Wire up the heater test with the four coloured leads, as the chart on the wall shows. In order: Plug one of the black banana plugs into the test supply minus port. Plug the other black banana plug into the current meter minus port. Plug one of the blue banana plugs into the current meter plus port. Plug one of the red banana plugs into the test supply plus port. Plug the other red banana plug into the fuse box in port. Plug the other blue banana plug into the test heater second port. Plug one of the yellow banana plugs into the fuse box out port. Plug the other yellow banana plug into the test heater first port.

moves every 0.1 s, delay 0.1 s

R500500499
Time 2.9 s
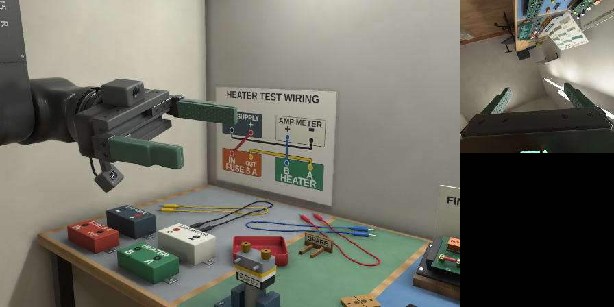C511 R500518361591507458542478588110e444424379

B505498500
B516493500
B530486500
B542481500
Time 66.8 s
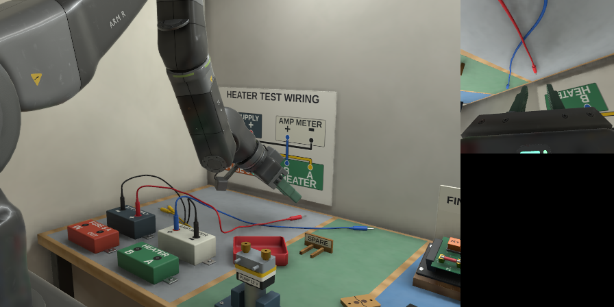C511 R540574486566568531462495592039e483459419

hold
hold
R500506499501500499487
R501514500
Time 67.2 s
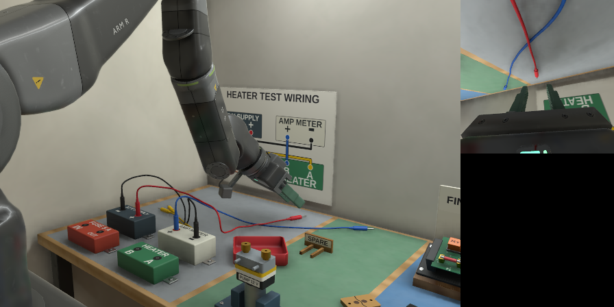C511 R541576486566569531457500590039e484462420

R501518500
R500515499501500500500
R499512499
R500508499
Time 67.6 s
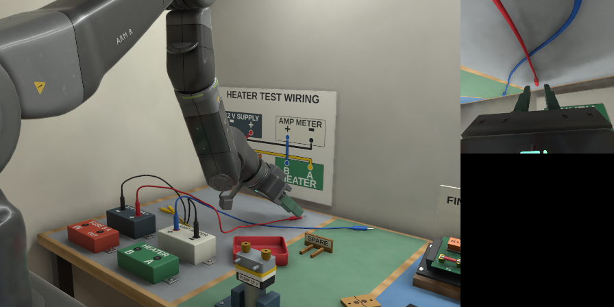C511 R541583487567568531457500590026e486467422

hold
R500501499
hold
R500500499500500500475
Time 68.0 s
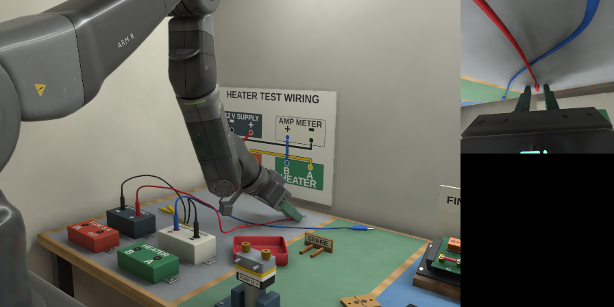C511 R541585487567567532457500590025e486469422

hold
hold
hold
hold
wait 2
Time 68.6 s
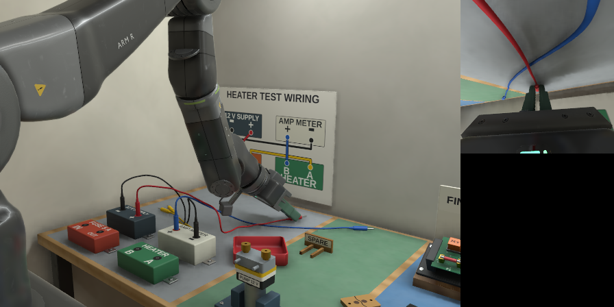C511 R541585487567567532457500590007e486469422

hold
R496486498501502501500
R491472497502504503500
R487461495503507506500
R486459494503510508500
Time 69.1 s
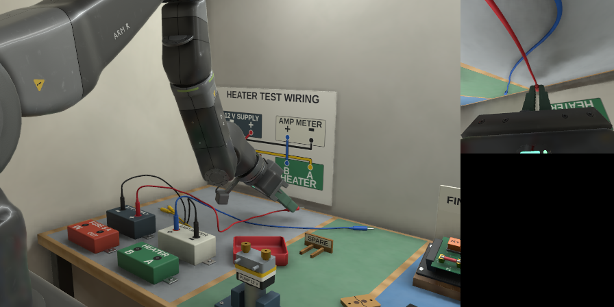C511 R539578486566569530461497592007e484464421

R485458494504511510500
R484459494505511511500
R479461493506510512500
R474464492505509512500
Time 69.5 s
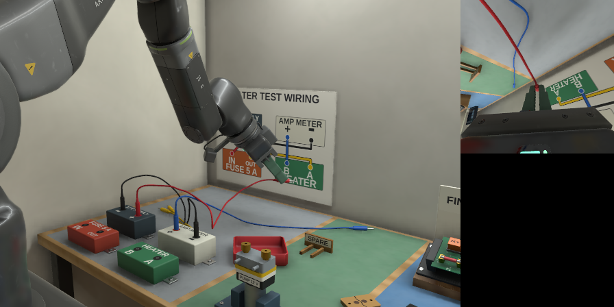C511 R532560484559577526477485596007e475449415

R467471490505508514500
R461479489504506516500
R457488488503505517500
R455494487503505517500
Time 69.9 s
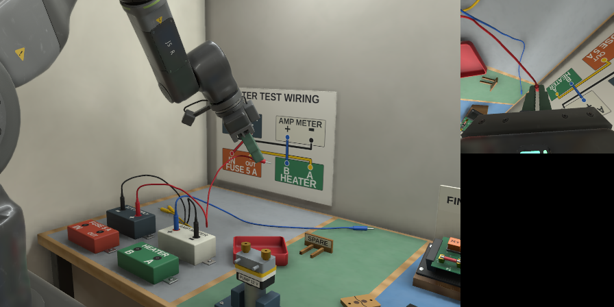C511 R517549480544586526491475596007e465435407

R453499487503505518500
R453500487503505519500
R453501487503504519500
R453500487504504519500
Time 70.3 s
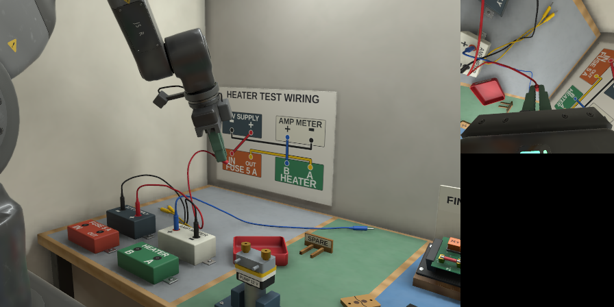C511 R497549474522593528505470595007e458428401

R453500488504505519500
R454499487504505519500
R455499488504505519500
R455499488504505519500
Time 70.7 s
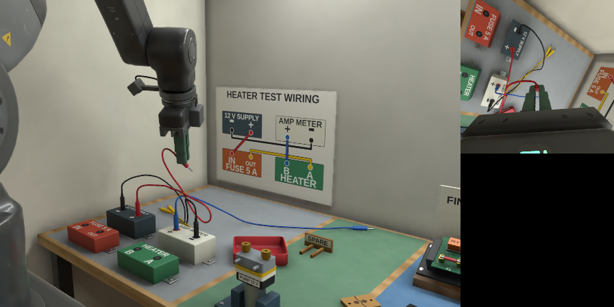C511 R477549469498594533520468592007e454423396

R455499488504506519500
R455498488504506519500
R455498488504507519500
R455498488503507518500
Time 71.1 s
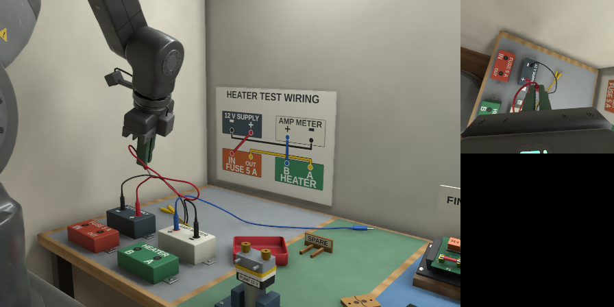C511 R458548465476588540537470588007e452420392

R455501487503507518500
R456505488502508518500
R461514489500510517500
R468523490497512515500
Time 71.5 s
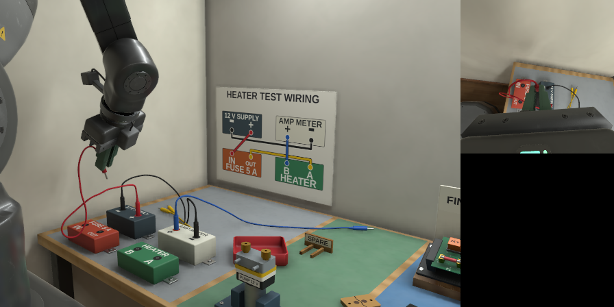C511 R438550460460579547554478581007e450419391

R479530493496513514500
R489534496495514512500
R497533498495513509500
R500528498496510506500
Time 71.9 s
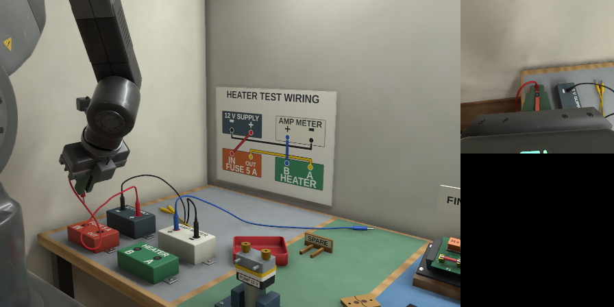C511 R430563458456574551572495570007e452427401

R501516498498505504500
R500506498
hold
R500499499
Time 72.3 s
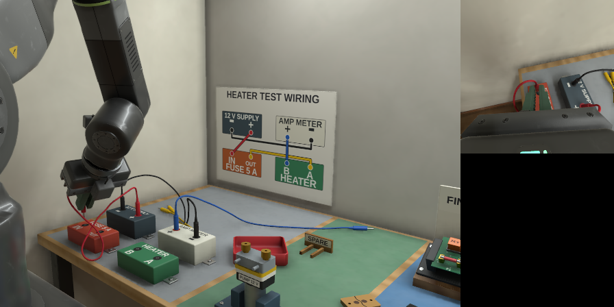C511 R430569458455573552576500565007e455434408

hold
R501503499500501499500
R501507500
R500508500499500499500
R500506499
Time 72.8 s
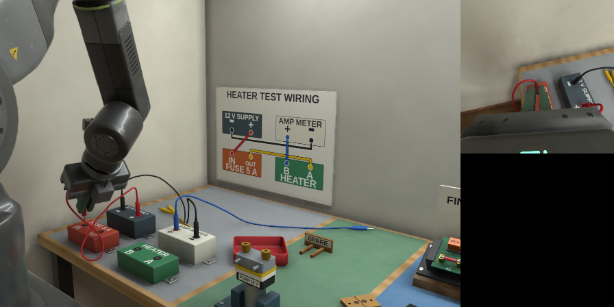C511 R431571458457574552577500564007e455435409

R500507498
R501509498500500499500
R500511499499500499500
R500513499498500499500
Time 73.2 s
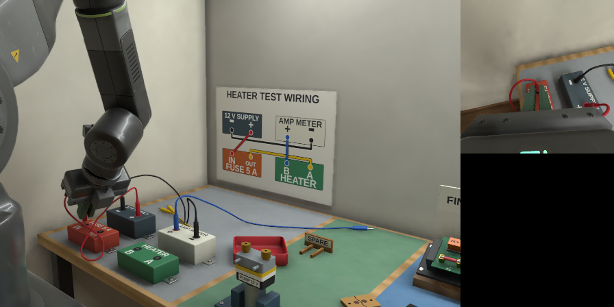C511 R431574458457574552576499565007e455437411

R500513499498500498500
R500516499497500498500
R500514499
hold
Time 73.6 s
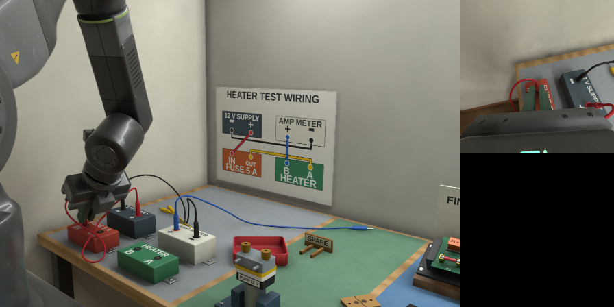C511 R431576458457574551576500565007e456439413

hold
hold
R500506499498500498500
R500500499500500499517
R500499499
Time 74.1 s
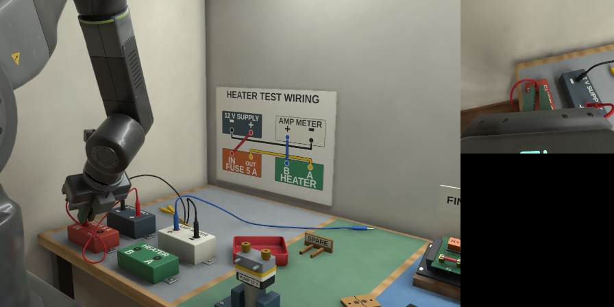C511 R431576458456574552576500565007e456439413

hold
hold
R500498499500500500500
hold
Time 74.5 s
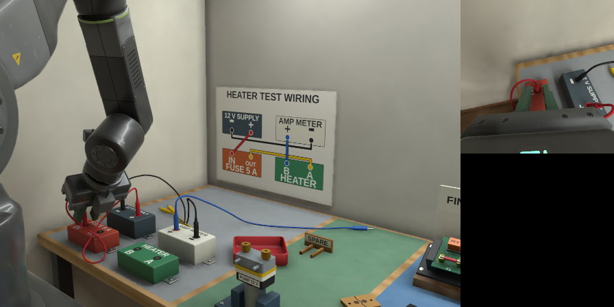C511 R431576458457574551576499565024e456439413

R501497498500501500500
R507489492500502500500
R514478485501503500500
R521467480502502499500
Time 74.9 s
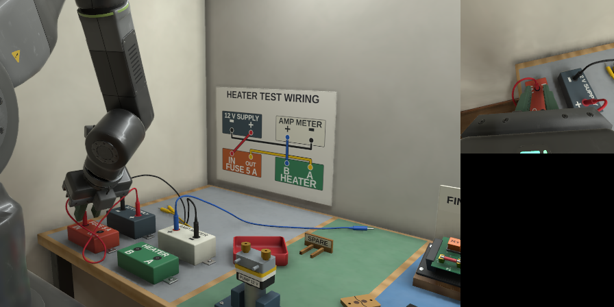C511 R433573456458574552577499563024e456437411

R527460481503500497514
R534460489504496494500
R539464498504492492500
R546474505502490490500
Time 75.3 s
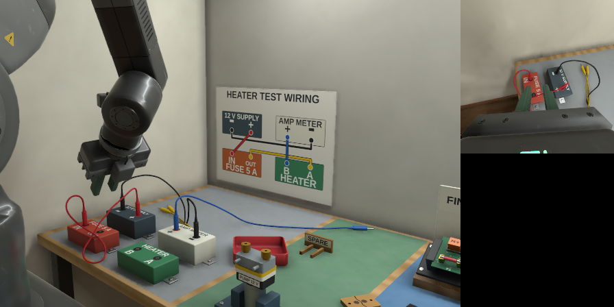C511 R445557450461574555575492565026e460424395

R551484508499490489500
R554493509496491487500
R555498509495491486500
R555501509493492485500
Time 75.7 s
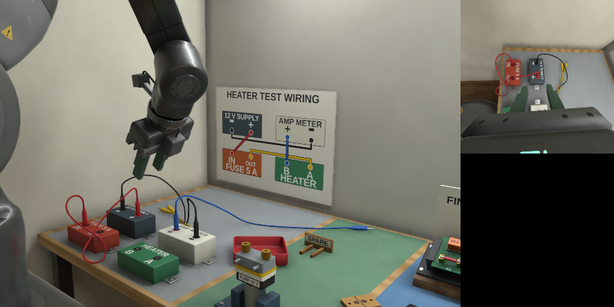C511 R467550454466581548563482576038e464419388

R556502509492492485500
R555502509491493484500
R554502508491494483500
R553502507491494482500
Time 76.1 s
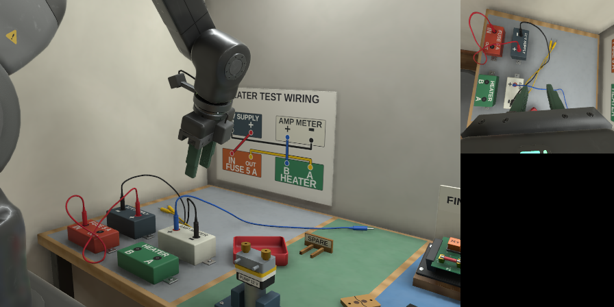C511 R491551457480592534549479585038e468422391

R552502507491495482500
R551502507491496482500
R550501507491497482500
R550500507491498482500
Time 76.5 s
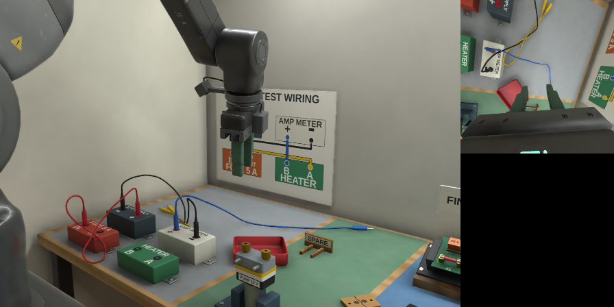C511 R513551460503598521537480590038e471427396

R549500507491498482500
R549500507491498482500
R549500508492498481500
R548501508492499481500
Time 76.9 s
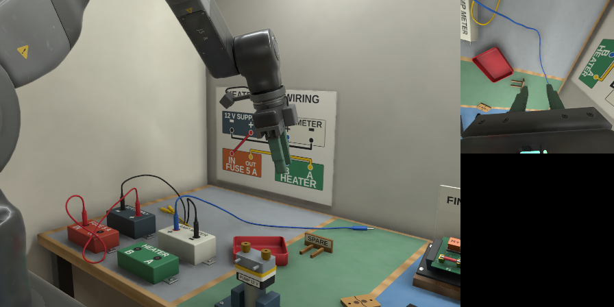C511 R534551464527596508530483594038e475434402

R547503507492499481500
R546509506492498481500
R543516506492498482500
R539524506491497482500
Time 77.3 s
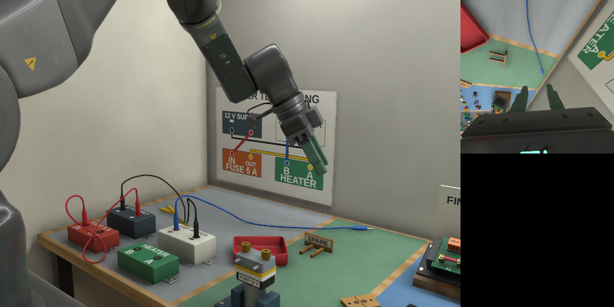C511 R554553467552586498524488596038e481444409

R534529505491496482500
R529535504491495483500
R524537504491494484500
R518535503493495487500
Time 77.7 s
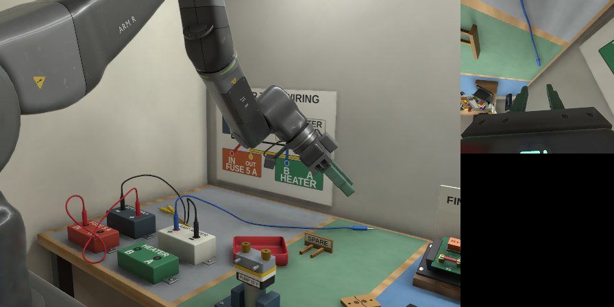C511 R568566469571570491516496599038e488461417

R514528502496496491500
R508516501498497495500
R502506500
hold
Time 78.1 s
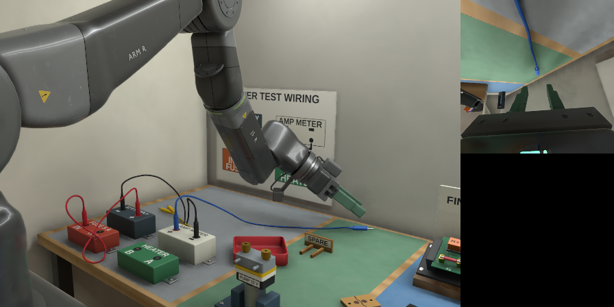C511 R573576470579560491511500599038e493475422

hold
hold
hold
R500507500500500500487
R501515501
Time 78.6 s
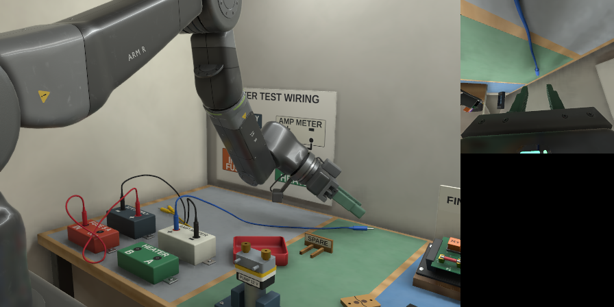C511 R573576470579560491511500599038e493476422

R501518501
R500516501500499499500
R499512500
R500508499
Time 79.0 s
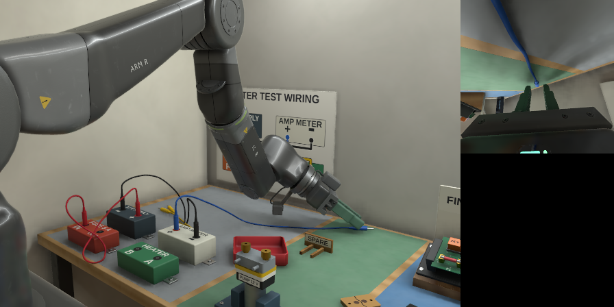C511 R573584471580560491510500599025e494482423

R500504499
hold
hold
R500501499500500501475
hold
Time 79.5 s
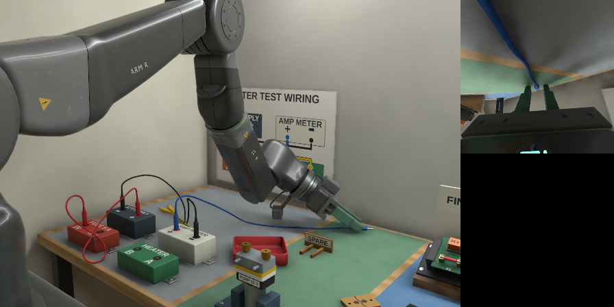C511 R573585471580559492510500599025e494484424

hold
R500501499500500500500
hold
hold
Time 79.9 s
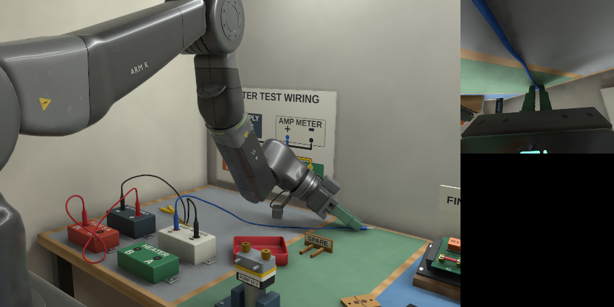C511 R573585471580560492510500599008e494484424

hold
hold
R495488496501501503500
R491474494502503506500
R487461494505505510500
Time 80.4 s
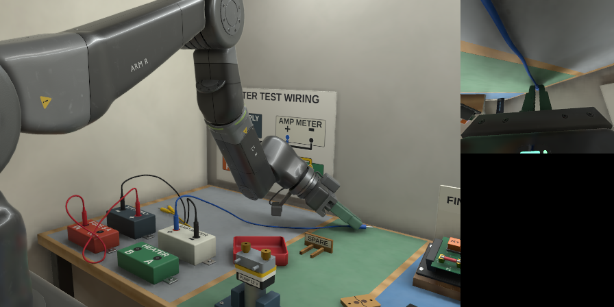C511 R572582470578562492511499599008e494482423

R484458493507507514500
R483456494509506515500
R482457494510506515500
R478460492510505516500
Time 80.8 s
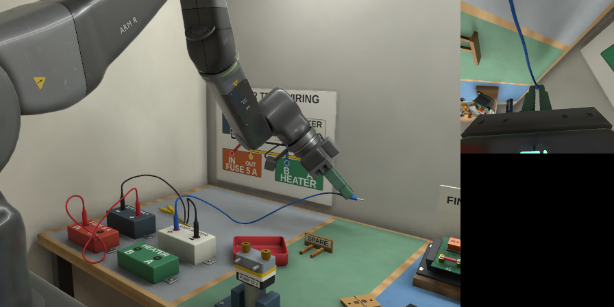C511 R566565468564577494520491598008e489462417

R472465490510504516500
R465472487509502517500
R460479485508501517500
R457488484508501518500
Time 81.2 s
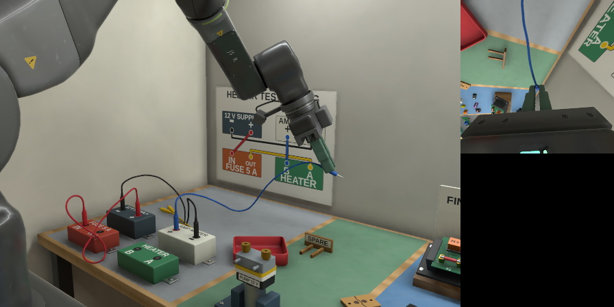C511 R553551463544590503528483595008e483443407

R455496482507502518500
R453499482507502518500
R452500482508502518500
R452500482508502518500
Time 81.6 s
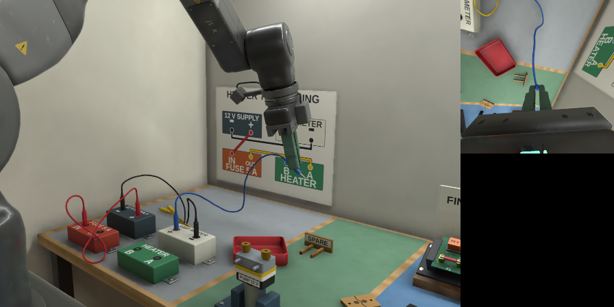C511 R533549456520597513535480592008e478431398

R452500481508502517500
R451500481509503517500
R451500481509504517500
R450499480509506516500
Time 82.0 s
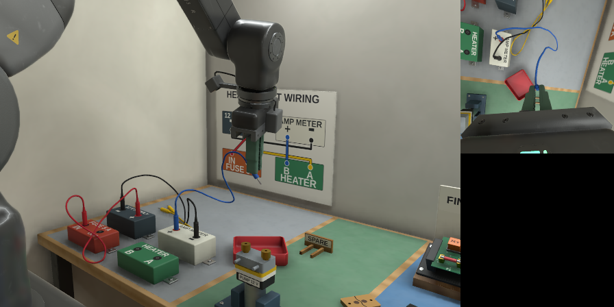C511 R513549448496596526544478587008e474423389

R450499480509507516500
R449498479509507515500
R448498479509508515500
R448499479508509514500
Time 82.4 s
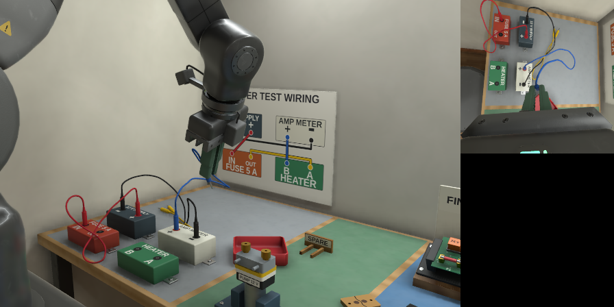C511 R491548440479589540557478579008e470417381

R449502479507510513500
R452509479504510513500
R456519480501511513500
R469531486498513512500
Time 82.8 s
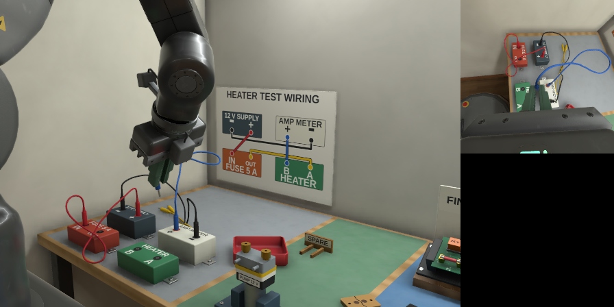C511 R470551431470580552572484567008e467414376

R482539491495514511500
R492538495494512508500
R497531497495509505500
R499518498498505503500
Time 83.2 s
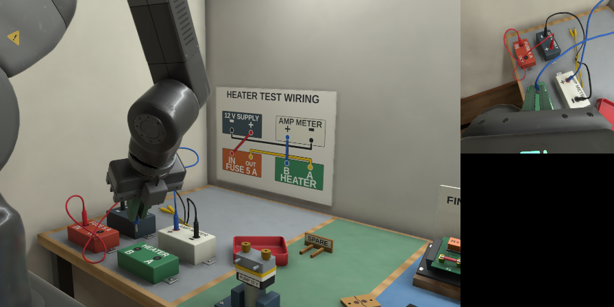C511 R463566429470580552585498553008e475424389

hold
hold
R500499499
hold
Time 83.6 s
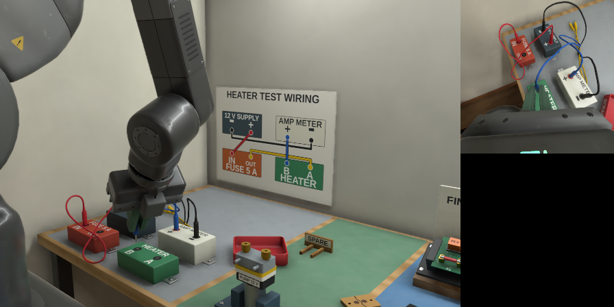C511 R463569428470580552586500550008e479428393

hold
hold
hold
hold
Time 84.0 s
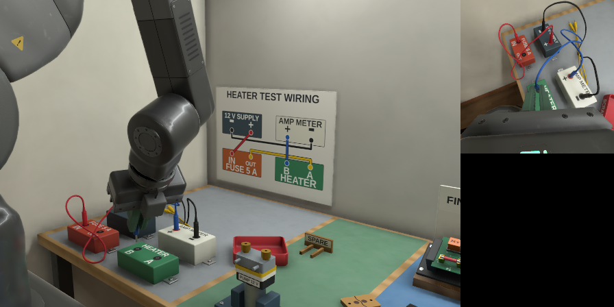C511 R463569428469580552586500550008e479428393

hold
hold
hold
hold
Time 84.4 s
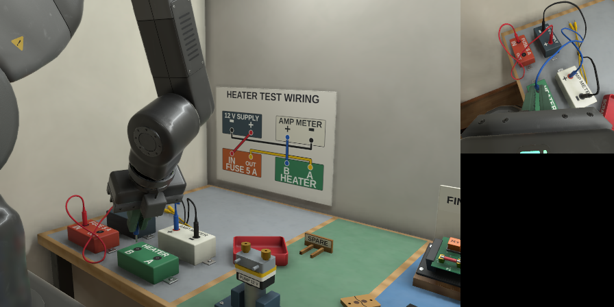C511 R463569428469580552586500550008e479428393

hold
hold
hold
R500504500499500499500
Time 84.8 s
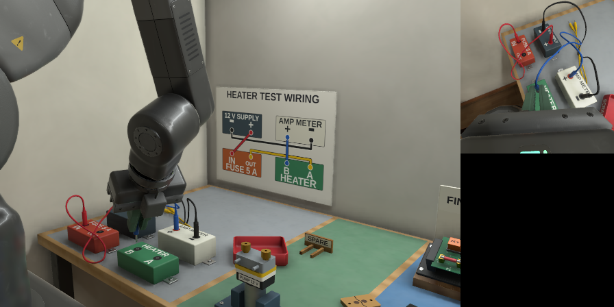C511 R463569428469580552586500550008e479428393

R500509500
R500509500
R501506500
R500507500
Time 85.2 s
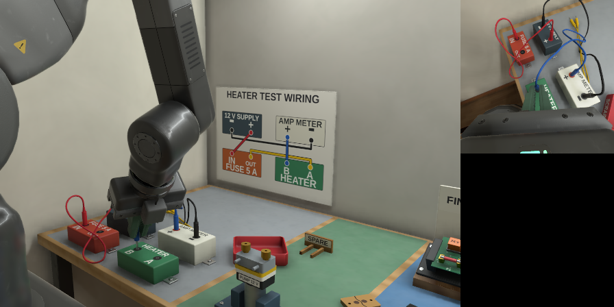C511 R464572429470580551586500550008e480430395

R500509499
R500510499499500499500
R500511499498500499500
R500511499
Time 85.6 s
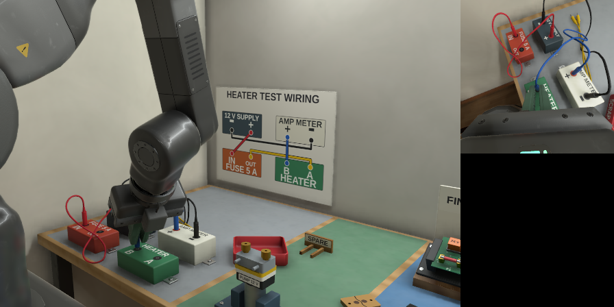C511 R464575429470580551586500551008e482433398

R500512499497500499500
hold
hold
R500505499498500499500
R500501499499500499516
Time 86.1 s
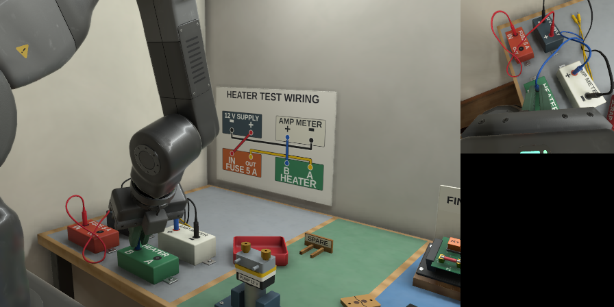C511 R464576429470580552586500551008e483435399

R500500499
hold
R500499499500500500500
R500497498500501500500
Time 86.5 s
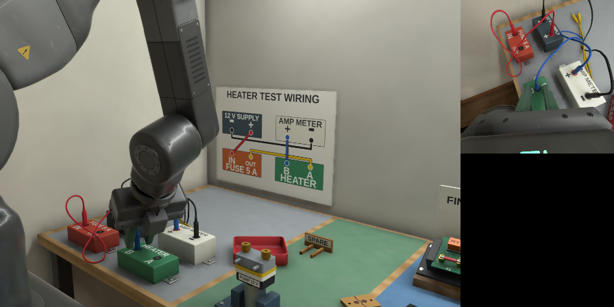C511 R464576429470581551586500551024e483434398

R504487493501504500500
R508475490502507501500
R508466495502511504500
R506463505502515507506
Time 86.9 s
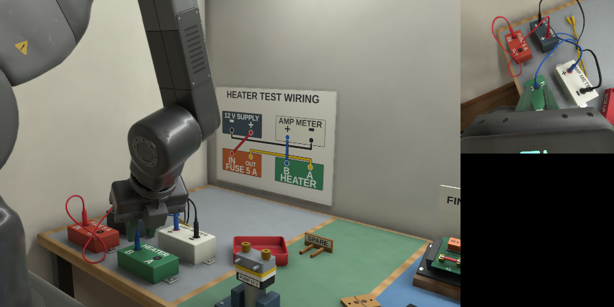C511 R466571426472579554589500546024e483430393

R502467513501516510500
R500474517500515512500
R500480521500514513500
R499483524500513514500
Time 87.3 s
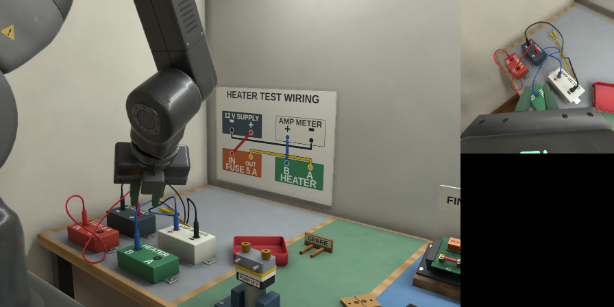C511 R467557431474575561596512525030e475419383

R499486526499513515500
R499489526498513515500
R499493526497512515500
R499495526496512515500
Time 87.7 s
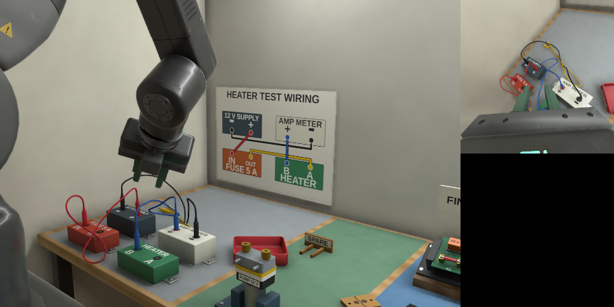C511 R467551442471571565594533506030e471418382

R499497527496512514500
R498497526496512514500
R499498525495511515500
R499499525495511515500
